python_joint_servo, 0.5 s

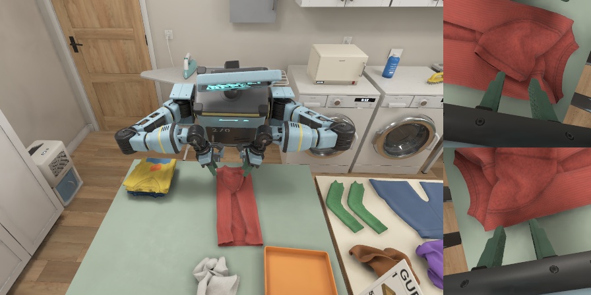R joints 115 40 -78 133 92 -79 1, 360 -65 67, -2 35 -94, 100 4 -1, 36. L joints 128 42 -91 136 91 -70 11, 360 75 67, 5 -34 -94, -99 -12 -1, 36. Torso joints 344. Base. Camera 1199 37 869, -78 -6 -62, -7 100 -1
right.servo_j([2.009, 0.691, -1.358, 2.316, 1.608, -1.376, 0.011])
right.gripper.move(0.036)
left.servo_j([2.225, 0.741, -1.580, 2.376, 1.593, -1.214, 0.194])
left.gripper.move(0.036)
torso.move(0.344)
base.move(0.000, 0.000, 0.000)

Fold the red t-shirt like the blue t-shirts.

right.servo_j([2.000, 0.700, -1.357, 2.322, 1.604, -1.369, -0.029])
left.servo_j([2.220, 0.723, -1.578, 2.396, 1.595, -1.216, 0.188])
base.move(0.000, 0.001, 0.000)
